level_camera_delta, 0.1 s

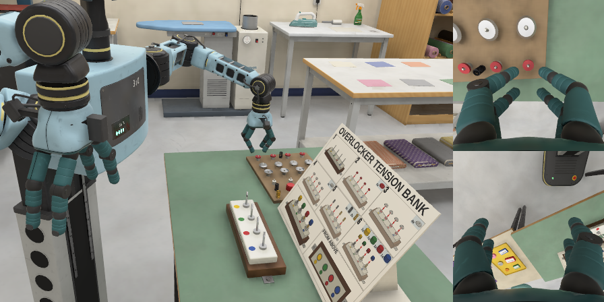R -191 312 483, 0 100 0, 28 0 96, 112, tips 19 -66 131, 19 66 131, -19 66 131, -19 -66 131. L 136 605 1293, 0 100 0, -98 0 -18, 27, tips 19 22 131, 19 -21 131, -19 -21 131, -19 22 131. Base. Camera 660, 2 44 90, 100 -5 0

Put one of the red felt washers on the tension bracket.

R500500500500500500500 L500517500500500500499t500500500i500500500m500500500r500500500 B500500500
